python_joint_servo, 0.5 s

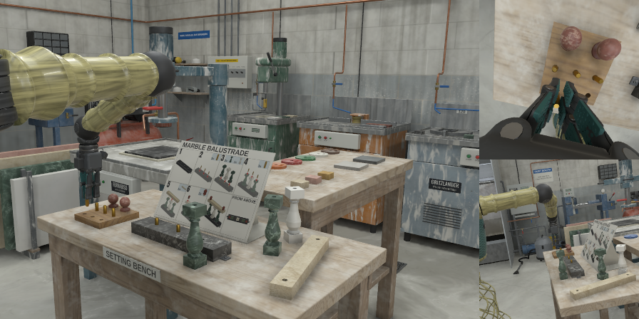R joints 95 -7 65 76 -77 -67 87, 698 309 858, -1 0 -100, -14 -99 0, 11. Torso joints 690. Base. Camera -279 -960 1271, 82 54 -19, 55 -83 1
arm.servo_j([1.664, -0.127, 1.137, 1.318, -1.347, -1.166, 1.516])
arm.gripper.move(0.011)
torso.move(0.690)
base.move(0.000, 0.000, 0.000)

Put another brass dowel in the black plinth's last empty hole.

arm.servo_j([1.760, 0.085, 1.126, 1.553, -1.344, -1.156, 1.644])
arm.gripper.move(0.000)
base.move(0.000, 0.000, 0.001)
